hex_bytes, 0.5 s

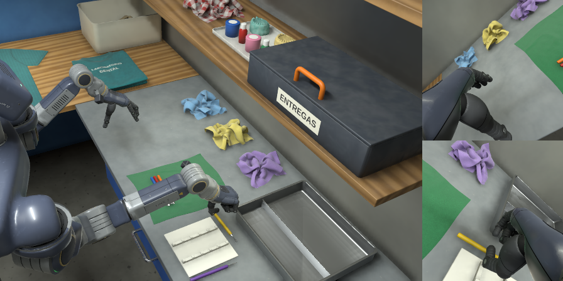R 78 1073 1002, 0 100 0, 86 0 51, 9, tips 18 30 106, 18 64 108, 6 43 74, -10 40 66, -22 39 60. L -293 973 1343, 0 100 0, -90 0 -44, 96, tips 15 12 123, 21 -106 124, 4 -106 125, -13 -107 122, -28 -104 102. Base. Camera 1126, 2 62 79, 100 -4 0

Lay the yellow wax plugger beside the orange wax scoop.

8A37FD821800800800E8F800800800800800800800800800800800800800800800800800800800800800000800800800800800800800800800800800800800800800800800800
